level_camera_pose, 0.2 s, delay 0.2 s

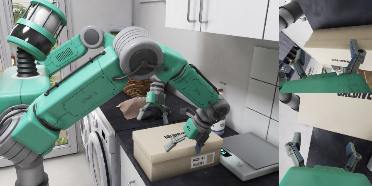R 154 473 770, -38 90 22, 88 28 39, 116. L 61 472 1003, -13 90 -42, 90 28 32, 116. Base. Camera 605, 0 32 95, 100 0 0
R538618442462590522588528539116 L515618501487590458590528532116 B500500500

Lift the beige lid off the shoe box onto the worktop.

R537631446462590521588528538116 L516631499487590458590528532116
